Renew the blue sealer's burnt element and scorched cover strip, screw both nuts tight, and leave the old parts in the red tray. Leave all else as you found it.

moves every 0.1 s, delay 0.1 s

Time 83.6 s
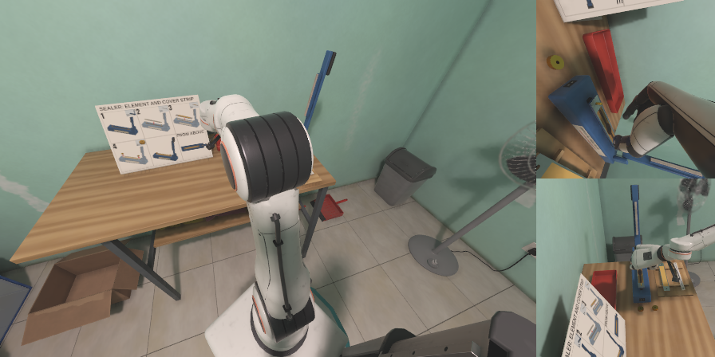C543 R489610436570568524471496596026t522533677i521600679m509562605r486557594l470556584e495537297

R526519515501499499500
R513524507
R504524502
R499515499
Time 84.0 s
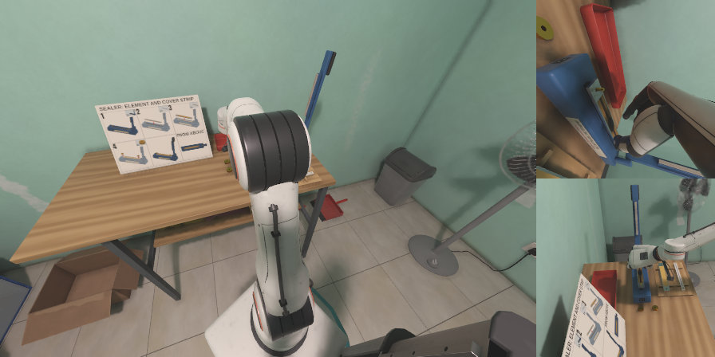C544 R496619441570567525470496595026t522533677i521600679m509562605r486557594l470556584e495538301

R499505499
hold
hold
R501504499
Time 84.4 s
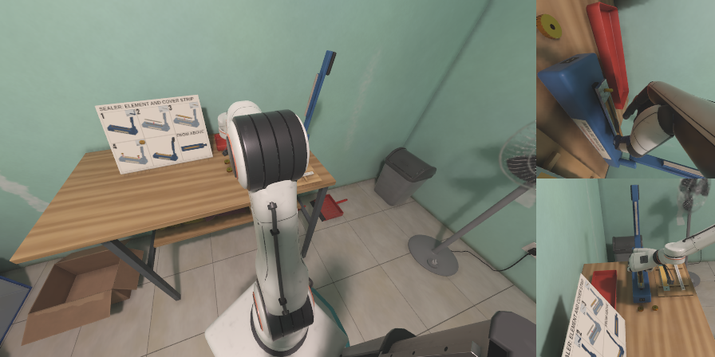C544 R496621441570567525470496595026t522533677i521600679m509562605r486557594l470556584e495538302

R501509499
R501511499
R500508499
R500503499
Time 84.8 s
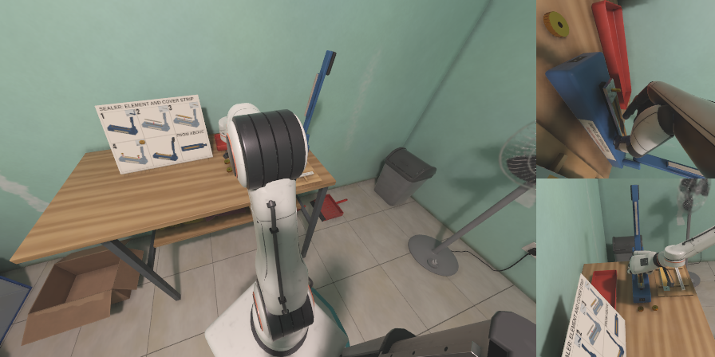C544 R496625441570567525470496595026t522533677i521600679m509562605r486557594l470556584e494538303

hold
hold
Rt500506500i500493500
hold
Rt500506499i500493499
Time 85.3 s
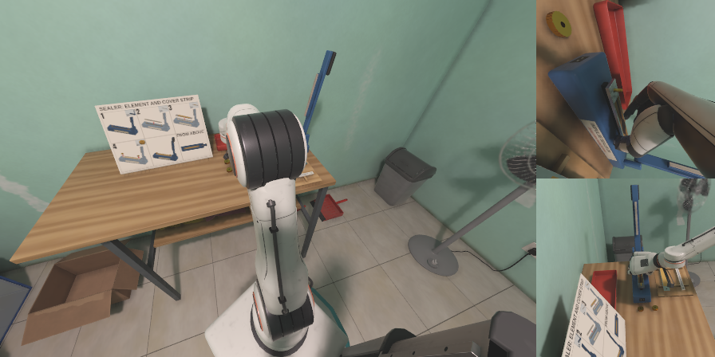C544 R496625440570567525470496595021t522537677i522596679m509562605r486557594l470556584e494538303

Rt499505499i500493499
Rt499505500i500494500
Rt500499500
Rt500502499i500497499
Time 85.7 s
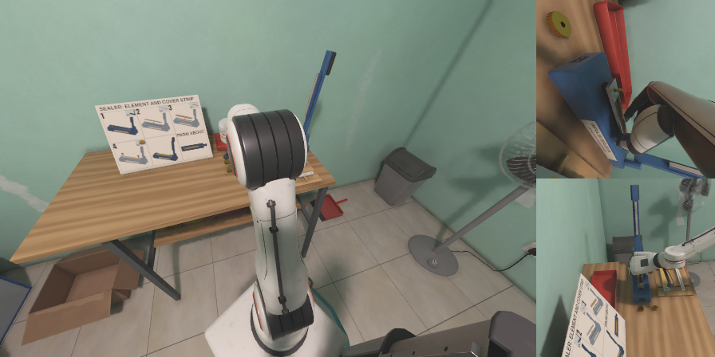C544 R496625440570567525470496595014t521541677i522589679m509562605r486557594l470556584e494538303

Rt501510497i501490496m500500496r500501497l500500498
R501500499t501518496i502485495r500500496l501500496
Rt502519495i503484495m500500495r500500496
Rt502519495m500500495r500500496l501501496
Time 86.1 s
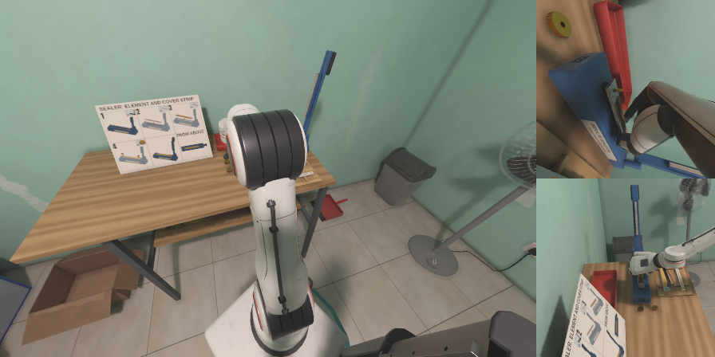C544 R496625440570567525470496595012t521542676i522587678m509562602r486557590l470556581e494538303

Ri503483495r500500496l501501496
Rm500500496r500501496
Ri502483495m500500496r499501496l500501497
hold
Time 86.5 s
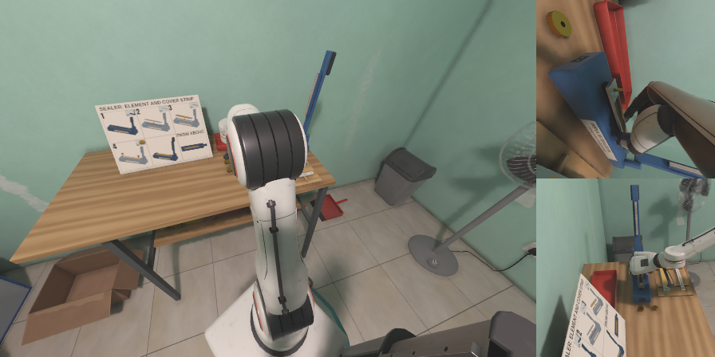C543 R496625440570567525470495595012t522542676i523588678m509562596r487557585l471557577e494538303

Rm500500496r499501496l500501497
hold
R501500500m500501496r500502498l500501498
hold
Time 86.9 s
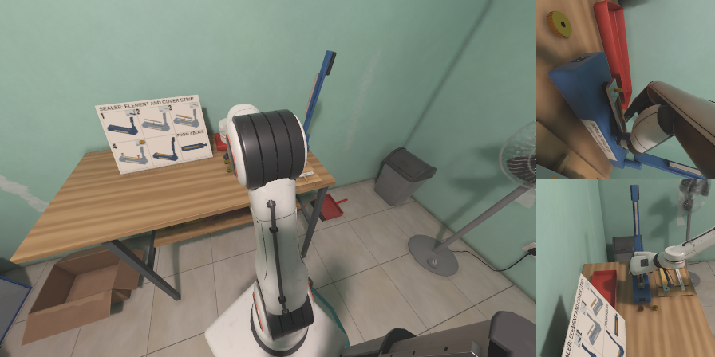C543 R496625441570567525470495595012t521542676i522587678m509563591r486559581l469558573e494538303

Rm500501498r500502499l500501499
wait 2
R501492499
R501483499
R500476500
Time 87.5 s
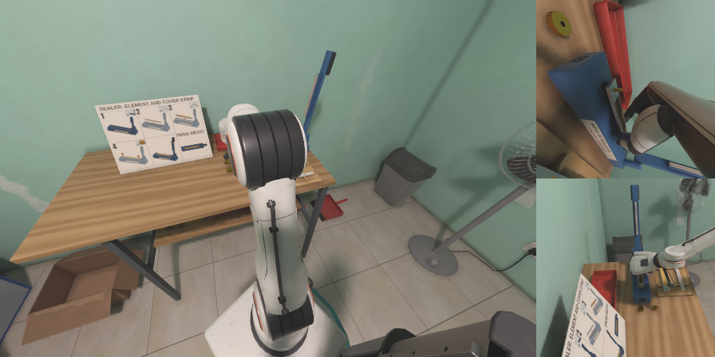C544 R496623440570567525470496595012t522542676i522587678m509564589r486560580l469559572e495538302

R500474500500501500500
R500474500
R498474502
R489479513
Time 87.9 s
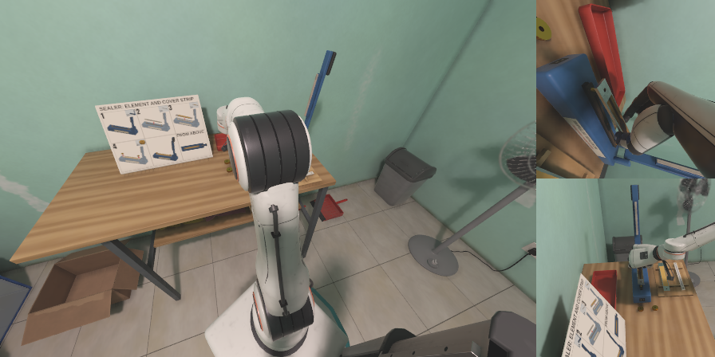C543 R496613441570567525470496595012t522542676i522587678m509564589r486560580l469559572e495537300

R478485525499500501500
R470494533498500501500
R467499536498500501500
R466501538
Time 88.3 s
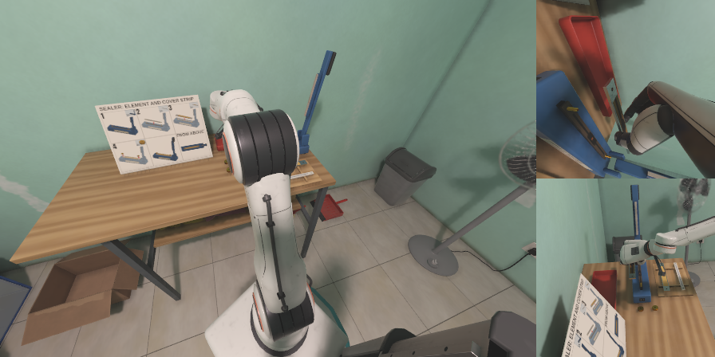C544 R484608454569569522471498596012t522542676i522587678m509564589r486560580l469559572e489543313

R466501538500499501500
R467502538500499501500
R468504536500499501500
R473512530500499501500
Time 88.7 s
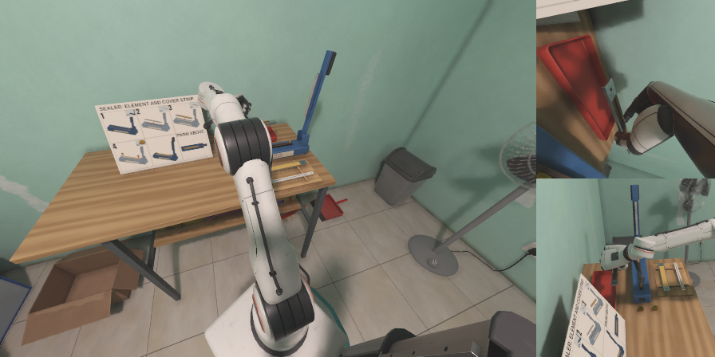C544 R469610471568570520471500596012t522542676i522587678m509564589r486560580l469559572e479558331

R479520524
R488527514
R495529505
R500527500
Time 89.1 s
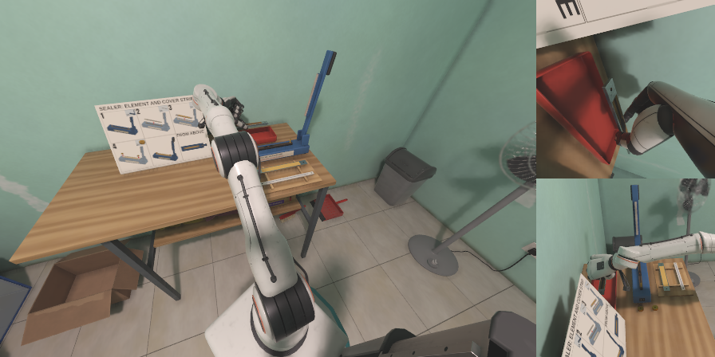C544 R463620477568571520471501596012t522542676i522587678m509564589r486560580l469559572e475567339

R501523500
R500513499
R500503499
hold
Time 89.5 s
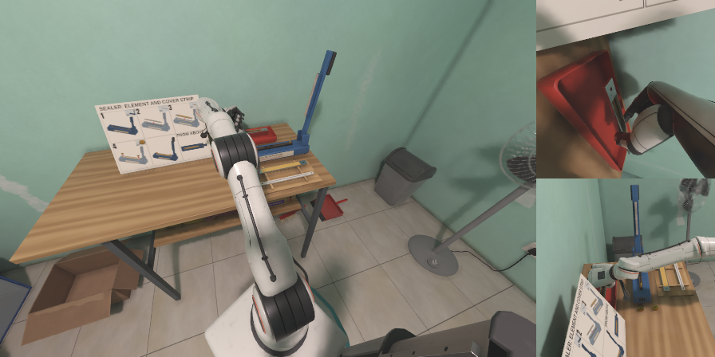C544 R463628478568570521471500596012t522542676i522587678m509564589r486560580l469559572e475567339

hold
R501500499
R501501500
R500503501
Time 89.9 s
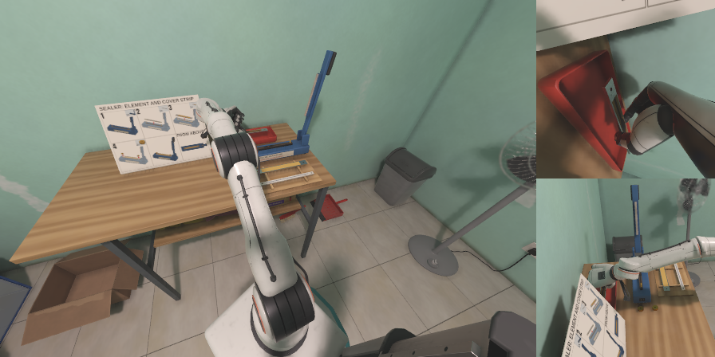C544 R464628478568570521470500596012t522542676i522587678m509564589r486560580l469559572e475567339

R500504501
R501504501
R501503500
R500504500
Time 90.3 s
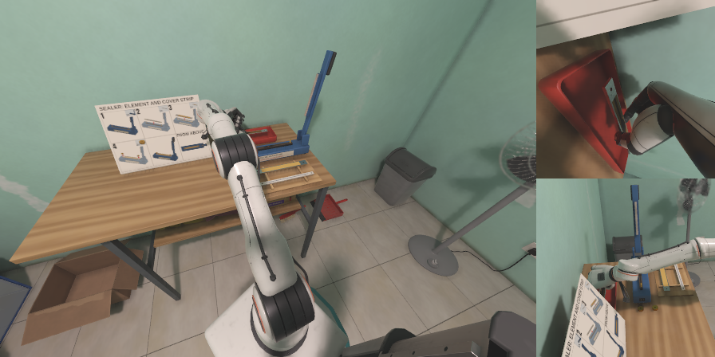C544 R464631479568570521471500596012t522542676i522587678m509564589r486560580l469559572e475569340

R500504500
R500504500
R501503499
R501504499
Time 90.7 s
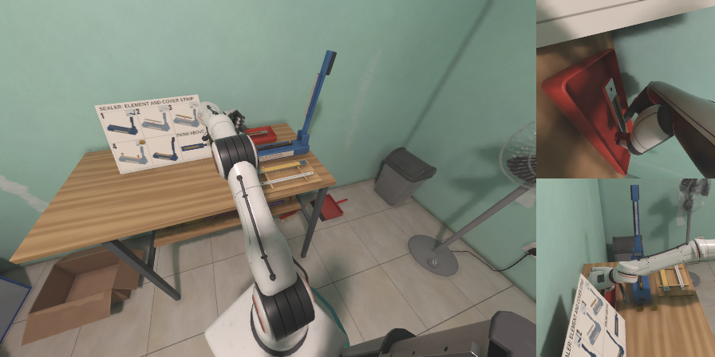C544 R464633479568570521470500596012t522542676i522587678m509564589r486560580l469559572e474569340

R500504499
R500504499
R500504499
R500504499
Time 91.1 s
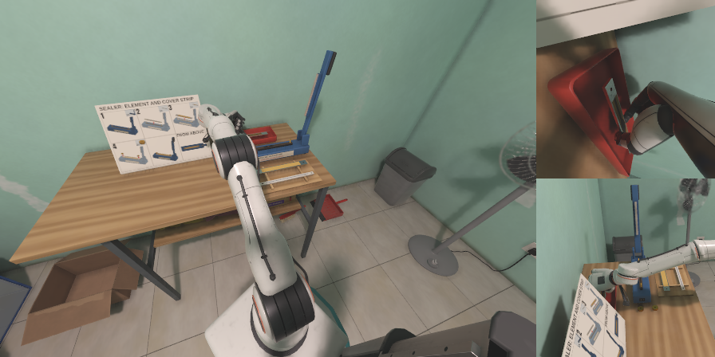C544 R464636479568570521470500596012t522542676i522587678m509564589r486560580l469559572e474570340

R500504499
R500504499
R501504499
R501504499
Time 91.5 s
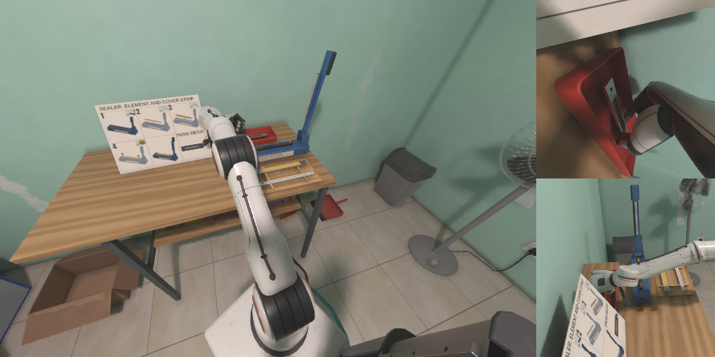C544 R464638479568570521470500596012t521542676i522588678m509564589r486560580l469559572e474570341

hold
R500499499
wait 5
Rt501516496i502485495r499501499
Rt501507498i501493498r500501500
Rt500499500i500501500r500499500
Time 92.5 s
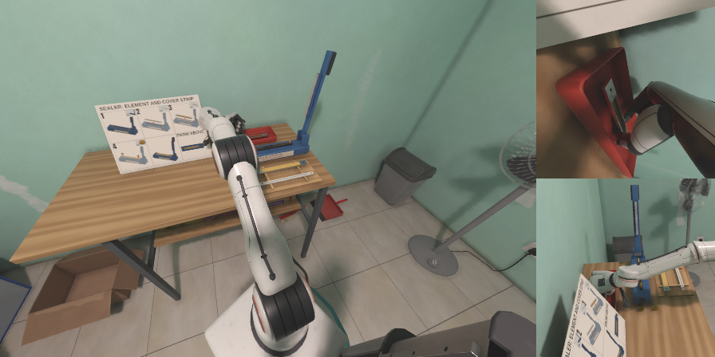C544 R463638479568570521470500596012t521542676i522588678m509564589r486561580l469559572e474570341

Rr500499500
Rt500499500i500501500
Rt500498500i500502500
Rt500496500i500504500
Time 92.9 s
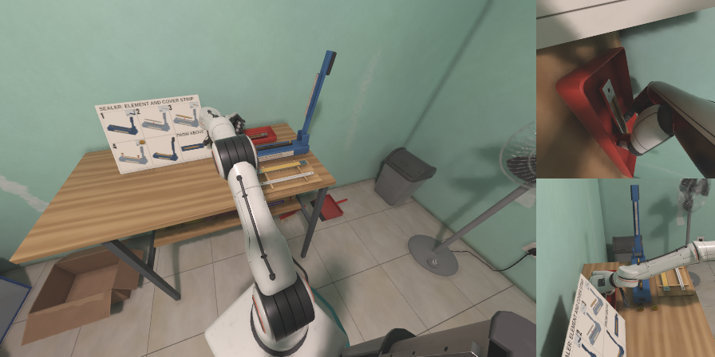C544 R463638479568570521470500596016t521540676i522590678m509564589r486560580l469559572e474570341

Ri499507500m500497505r500499506l501498505
Rt500499500i499507500m500496507r500499505l500498504
Rm500501508r500498510l501498508
R501498499t501500500i500501500m500500505l500500505
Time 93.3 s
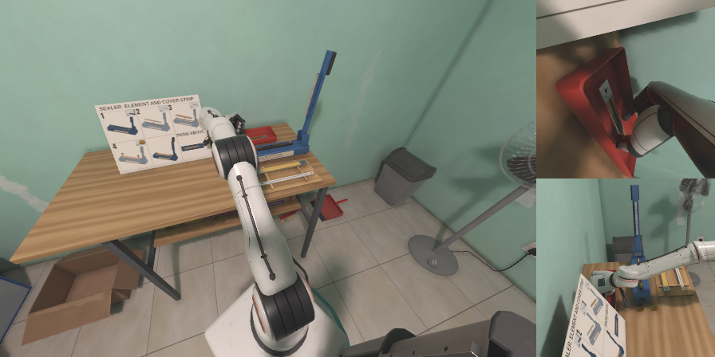C544 R463638479568570521470500596021t521537676i521597678m509560595r486559585l469557577e474570341

R501490499i500498500r500499506l500501504
R501478499m499500503r500500503l500500502
R500467499m499500503
R500462498m500500503l501499501
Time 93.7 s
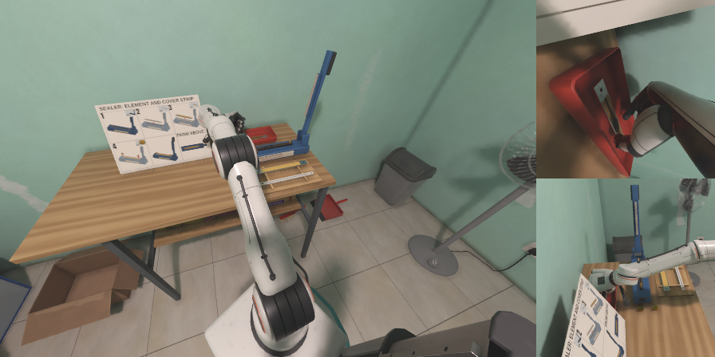C544 R464630479568570521470500595021t521537676i521597678m509561600r486557593l469557583e475569340

R503461496m500500503l501499501
R507461491500501499500m500500503l501499501
R515467482501501497500m500501503l500499501
R523476471502500496500
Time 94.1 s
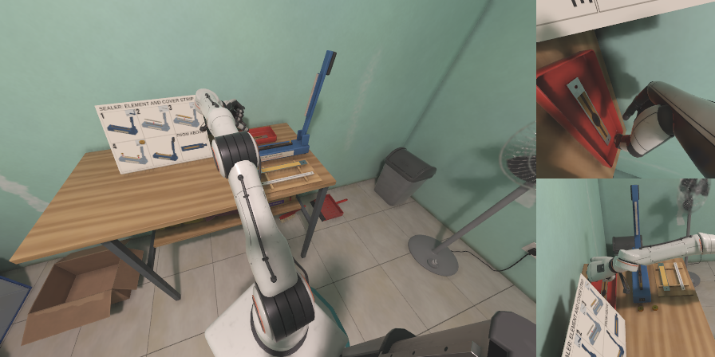C544 R466615476569570521471500596021t521537676i521597678m509560603r486557593l470556584e477562335

R529487464503500495500m500501502
R532495460503501494500
R533500459502501494500
R534500459502501494500
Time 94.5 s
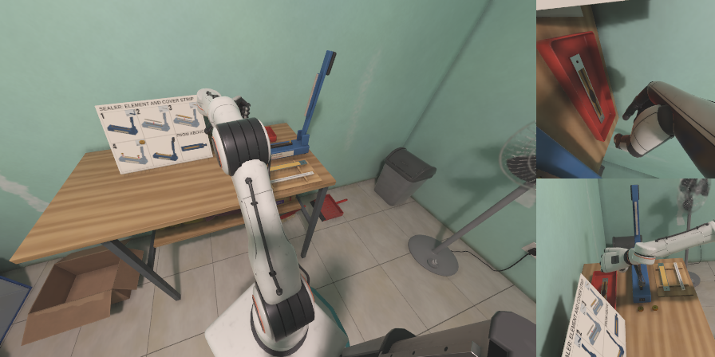C544 R478610461574563525470497595021t521537676i521596678m509561605r486557593l469555584e485547318

R534501459502501494500
R533503461502501494500
R526512469501502495500
R518522478500502496500
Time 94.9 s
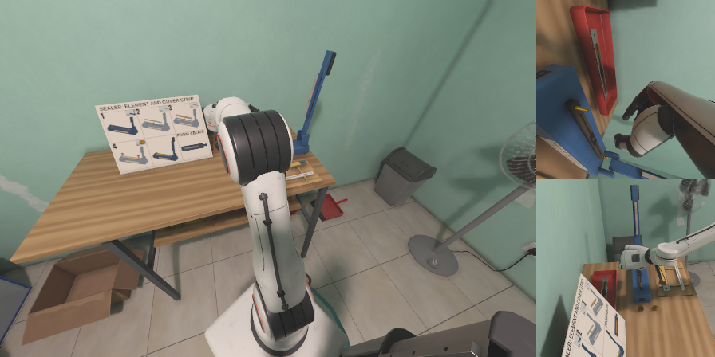C543 R492611445578555528469495595021t521537676i521596678m509561605r486557593l469555584e492539304

R509528489
R504527496500501499500
R501519499
hold
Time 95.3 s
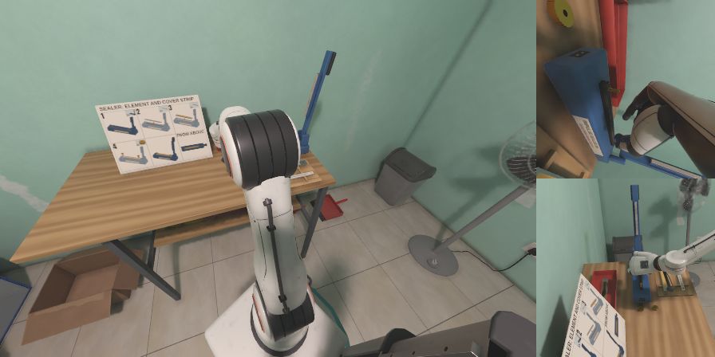C544 R496622440580553528470495595021t521537676i521596678m509561605r486557593l469555584e491540305

hold
hold
hold
R500500499t500503500i500496500
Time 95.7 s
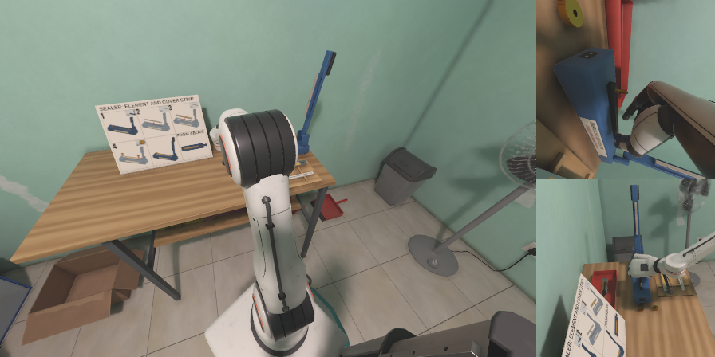C544 R496623441580553527470496595021t521537676i521596678m509561605r486557593l469555584e491540305

R500502499t500504500i500495500
R501504499t500504500
R501505499i500497499l501500500
R501504499t500499500i500499500
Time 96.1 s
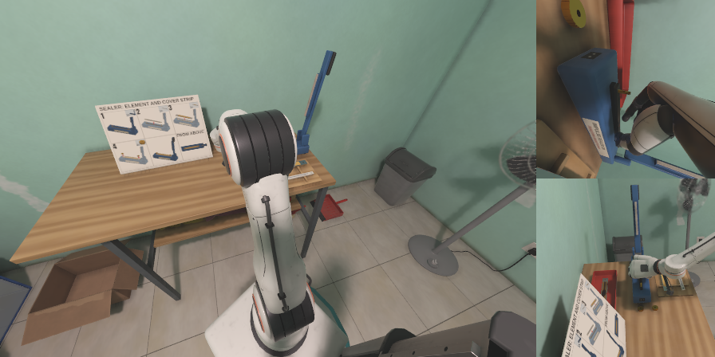C544 R496625440580553527470496595014t522541676i522591678m509562606r486557593l470555584e491540306

R500504500t500502500i500497500
R500504500t500509498i501491498m500500497r500500497l500501498
R500504499t500501500i500501500m500500499r500500499l500500499
R501504498i499504501m500500501r500500501l500500501
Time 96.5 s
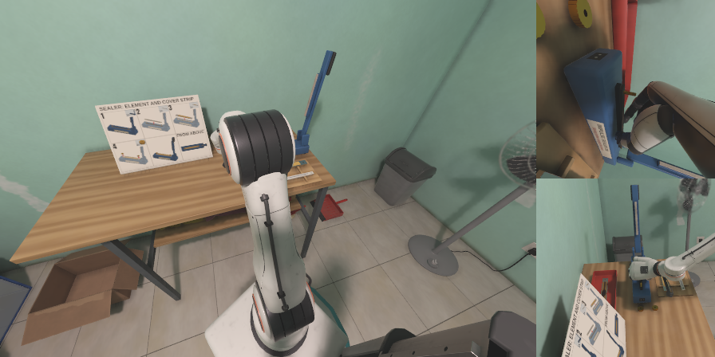C543 R496627441580553527470496595008t520546675i522588677m509562604r486557592l470556583e491540307

Rt501495501i499505501
R501498499t502495501
Rt503495502
hold
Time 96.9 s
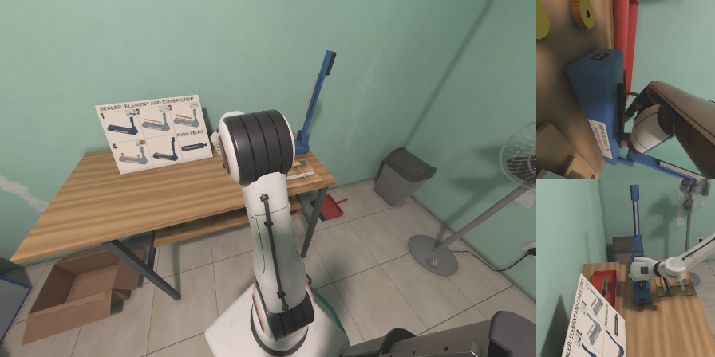C543 R496626440580553527470496595014t520541677i522591678m509562606r486557594l470556584e491540307

Rt503498501
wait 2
Rt502505500i500497500
R500500499500500500500t501507499i500496500
Rt501507499i500496500
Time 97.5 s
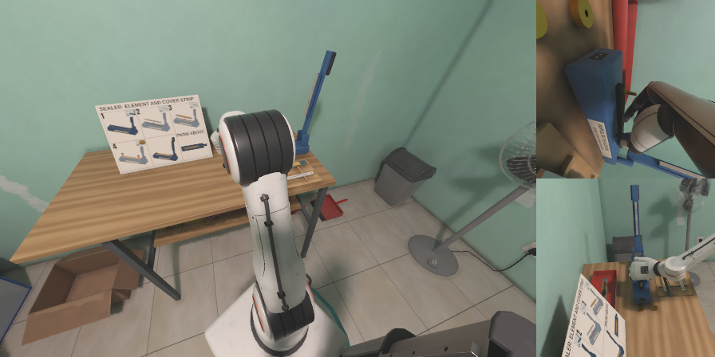C543 R496626440580553527470496595010t520544677i522588678m509562606r486557594l470556584e491540307

Rt501506499i501496500
Rt501504500i500496500
Rt501504500i500496500
Rt501498500i500496500
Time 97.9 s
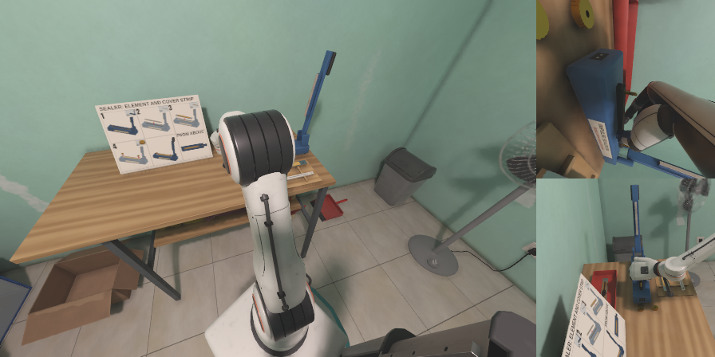C543 R496627440580553527470496595003t520548677i522584678m509562606r486557594l470556584e491540307

R501500500t501498500i501495500
Rt502506498i501495498m499500499r500500499
Rt502515496i501490496m500500496r500500496l501500497
Rt503522494i503485494m500499495l501501496
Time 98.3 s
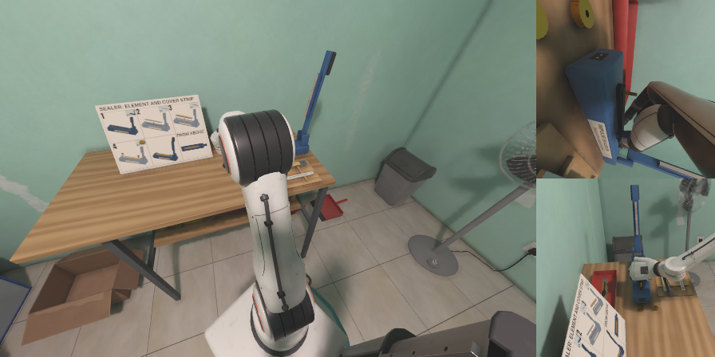C543 R496627440580553527470496595001t520549676i523581678m509562603r486557591l470556582e491540307

Ri503484494m500500495r500500496
Rt503519494m500500495r500500496l501501496
Rm500500496r500500496
Rm500500496r500501496l500501497
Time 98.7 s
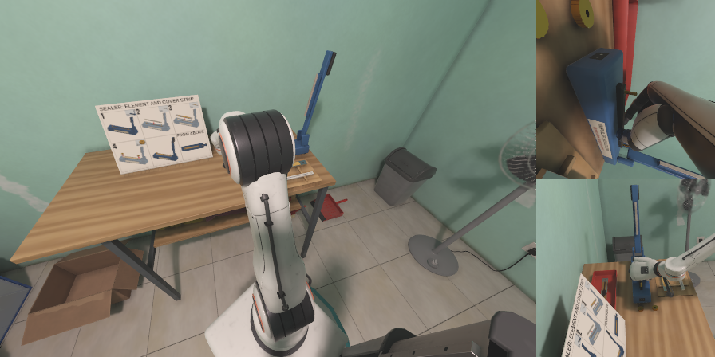C543 R496627440580553527470496595000t521550676i523581678m509562598r486557587l470557578e491540307

Rm500500496r500501496l500501497
Rm500500496r499501496l500501497
R500497500m500500496r499501496l500501497
R500489500m500501496l500501497
